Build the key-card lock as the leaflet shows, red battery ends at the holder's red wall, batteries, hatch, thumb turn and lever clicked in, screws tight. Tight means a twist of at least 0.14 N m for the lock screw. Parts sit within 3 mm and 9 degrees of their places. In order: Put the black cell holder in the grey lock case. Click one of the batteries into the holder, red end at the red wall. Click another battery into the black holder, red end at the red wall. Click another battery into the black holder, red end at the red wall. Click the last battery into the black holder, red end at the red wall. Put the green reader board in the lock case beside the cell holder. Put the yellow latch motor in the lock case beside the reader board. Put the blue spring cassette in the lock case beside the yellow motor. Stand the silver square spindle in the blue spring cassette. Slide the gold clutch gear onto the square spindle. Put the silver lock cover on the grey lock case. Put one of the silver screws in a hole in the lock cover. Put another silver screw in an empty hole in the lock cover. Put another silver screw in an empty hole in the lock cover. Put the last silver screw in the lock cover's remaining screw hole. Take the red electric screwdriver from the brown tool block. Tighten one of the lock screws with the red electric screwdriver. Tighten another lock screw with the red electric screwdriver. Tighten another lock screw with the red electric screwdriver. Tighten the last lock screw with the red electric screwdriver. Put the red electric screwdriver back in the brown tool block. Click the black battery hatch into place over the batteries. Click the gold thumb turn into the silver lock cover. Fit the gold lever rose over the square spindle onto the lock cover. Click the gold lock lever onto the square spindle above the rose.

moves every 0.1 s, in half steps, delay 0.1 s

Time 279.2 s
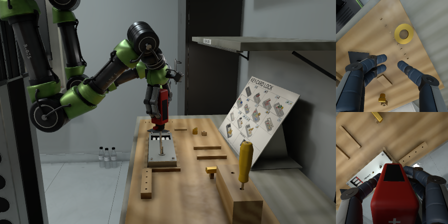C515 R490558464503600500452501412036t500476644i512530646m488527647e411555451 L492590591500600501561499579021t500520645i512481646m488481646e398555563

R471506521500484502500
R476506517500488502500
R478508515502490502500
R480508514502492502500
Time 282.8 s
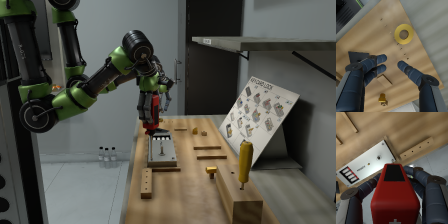C515 R484564469502600499462499407035t500476644i512530646m488527646e405555451 L492590591500600501561499579021t500520645i512481646m488481646e398555563

hold
hold
R496512500
hold
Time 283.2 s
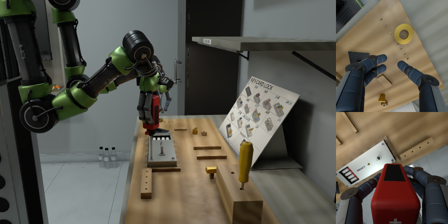C515 R485564469502600499462499407035t500476644i512530646m488527646e405555451 L492590591500600501561499579021t500520645i512481646m488481646e398555563

R496512500
hold
R498512500
hold
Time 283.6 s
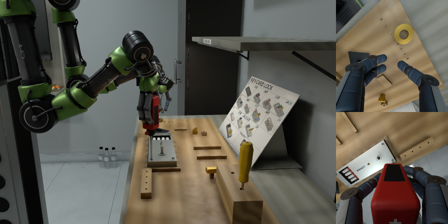C515 R484564469502600499462499407035t500476644i512530646m488527646e404555451 L492590591500600501561499579021t500520645i512481646m488481646e398555563

R498512500
hold
R496512500
hold
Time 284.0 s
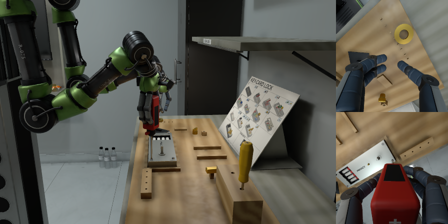C515 R485564469502600498462499407035t500476644i512530646m488527646e405555451 L492590591500600501561499579021t500520645i512481646m488481646e398555563

R496512498
hold
R498512498
R498512500
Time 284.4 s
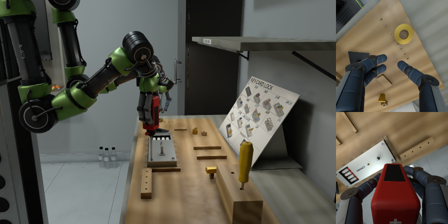C515 R484565468502600499462499407035t500476644i512530646m488527646e404555451 L492590591500600501561499579021t500520645i512481646m488481646e398555563

hold
R496512500
Rt500533483i500469489m500467487
R498512500
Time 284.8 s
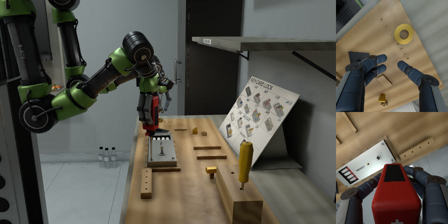C515 R484565468502600498463499407035t500477643i512530646m488528647e404555451 L492590591500600501561499579021t500520645i512481646m488481646e398555563

hold
hold
R498508500502500500500
R498504500502496500500
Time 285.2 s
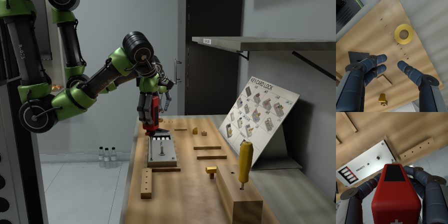C515 R484565469502600498463499407035t500476643i512530646m488528646e404555451 L492590591500600501561499579021t500520645i512481646m488481646e398555563

R498500500502494500500
R498496500
R498494500500496500500
R496490500500496498500
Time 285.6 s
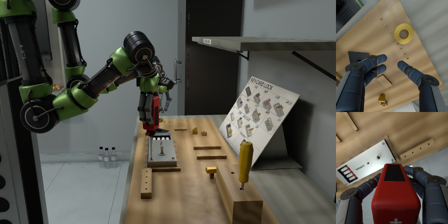C515 R485565468501600499466499406036t500476643i512530646m488527646e405555451 L492590591500600501561499579021t500520645i512481646m488481646e398555563

R496486500500496498500
R496484500502496498500
R498484500
R498488500
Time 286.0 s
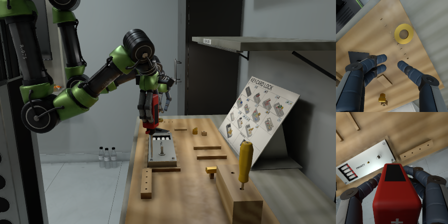C515 R484563468502600499469500405036t500476643i512530646m488527646e406555451 L492590591500600501561499579021t500520645i512481646m488481646e398555563

R498490500
hold
R498496500
hold
hold
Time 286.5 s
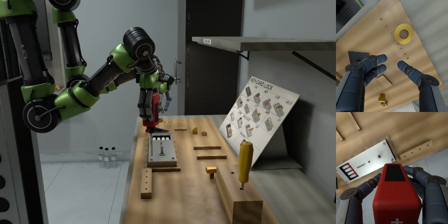C515 R484562468502600499469500405036t500476643i512530646m488527646e407555451 L492590591500600501561499579021t500520645i512481646m488481646e398555563

R496496536
R495494572498502500500
R492494612498504502500
R492492630
R491492642500504500500
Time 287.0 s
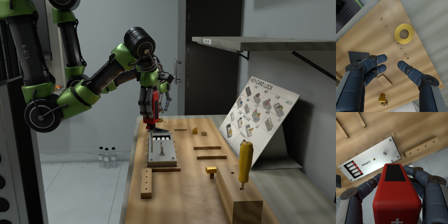C515 R484561478502600498468499405036t500476643i512530646m488527646e407555453 L492590591500600501561499579021t500520645i512481646m488481646e398555563

R490490646500504500500
R490492648t500533485m500467487
R490492648502504500500
R491494642502504500500
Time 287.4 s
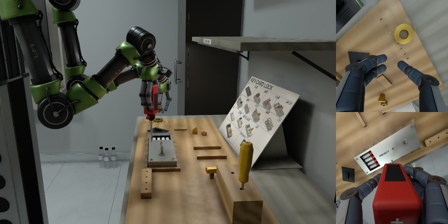C515 R483561503501600497466498406036t500476643i512530646m488527646e412554458 L492590591500600501561499579021t500520645i512481646m488481646e398555563

R492496632502506500500
R492502614500504500500
R493508590500504500500
R495508556
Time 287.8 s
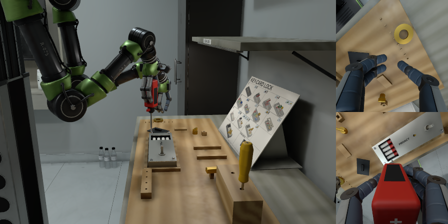C515 R481560526501600497463497407036t500476644i512530646m488527646e418552467 L492590591500600501561499579021t500520645i512481646m488481646e398555563

hold
hold
hold
hold
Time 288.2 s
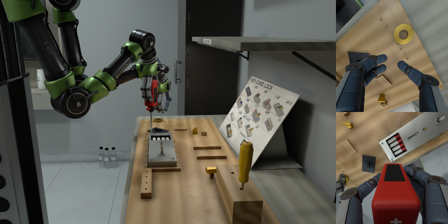C515 R481562534500600497462497407036t500476644i512530646m488527646e419551471 L492590591500600501561499579021t500520645i512481646m488481646e398555563

hold
hold
hold
R498498496
hold
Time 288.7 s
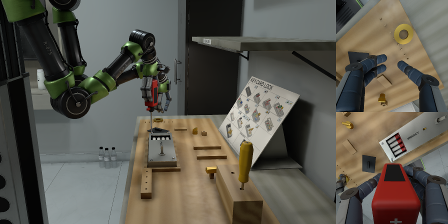C515 R481562534501600497462498407036t500476644i512530646m488527646e419551470 L492590591500600501561499579021t500520645i512481646m488481646e398555563

hold
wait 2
R498498500
R498504500502500498500
R496510500
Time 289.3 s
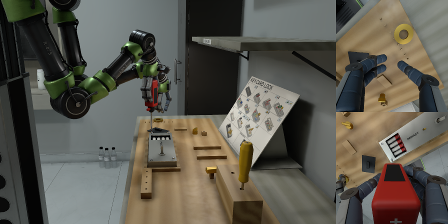C515 R481562534501600497462498407036t500476644i512530646m488527646e419551470 L492590591500600501561499579021t500520645i512481646m488481646e398555563

R496514498
R496514498
R498516498
R498516498
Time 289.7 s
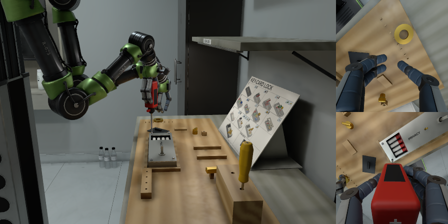C515 R481564534502600498462499407036t500476644i512530646m488527646e418551469 L492590591500600501561499579021t500520645i512481646m488481646e398555563

R498516498
hold
hold
hold
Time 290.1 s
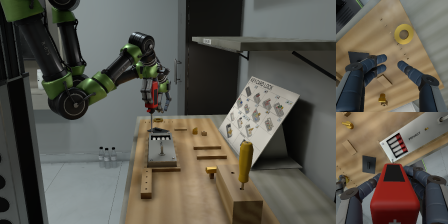C515 R481564534502600498462499407036t500476644i512530646m488527646e418551469 L492590591500600501561499579021t500520645i512481646m488481646e398555563

R496516498
R496514498
hold
hold
